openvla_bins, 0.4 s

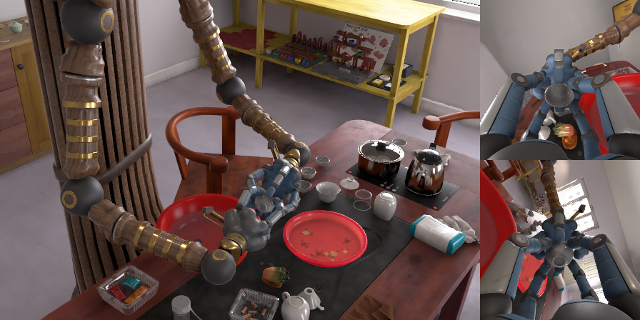R 65 121 1500, 41 -47 78, 85 -12 -52, 51, tips 0 -35 179, 33 0 178, 0 36 179, -38 0 178. L 70 116 1511, -41 47 -78, -84 -53 12, 53, tips 0 35 179, 38 0 179, 0 -38 179, -37 0 179. Base. Camera 1108, 2 -85 -52

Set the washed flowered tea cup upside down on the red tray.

124 135 119 126 130 128 48 128 128 128 128 128 128 128 128 128 128 128 128 132 123 138 131 127 129 94 128 136 128 134 128 128 128 122 128 122 128 128 128 128 128
